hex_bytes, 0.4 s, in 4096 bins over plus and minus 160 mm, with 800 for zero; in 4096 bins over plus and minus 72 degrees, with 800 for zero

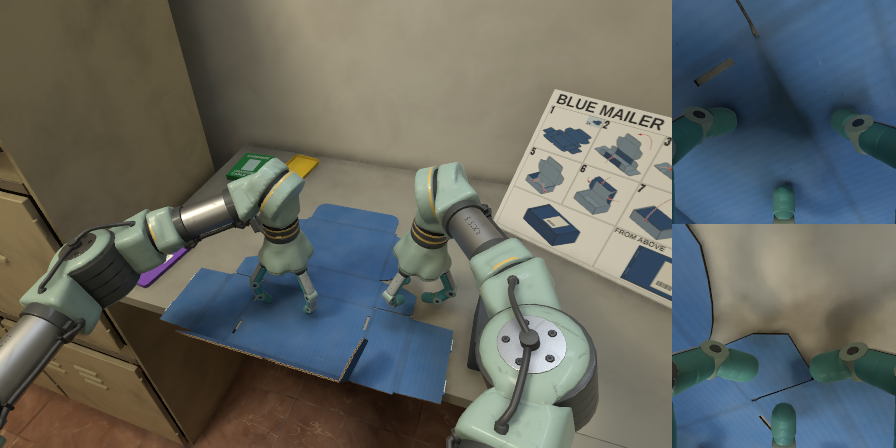R 105 588 494, -13 99 5, 17 8 -98, 39, tips 0 -28 133, 24 14 132, -24 13 133. L -110 598 516, 0 100 -1, 33 1 94, 76, tips 0 46 147, 40 -23 146, -40 -23 147. Base. Camera 615, -3 64 77, 100 5 0

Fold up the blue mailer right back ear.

7FA817883800800800B8E80080080080080080080080080080080080080080080071F8008008008008008007F67FF7EF800800800
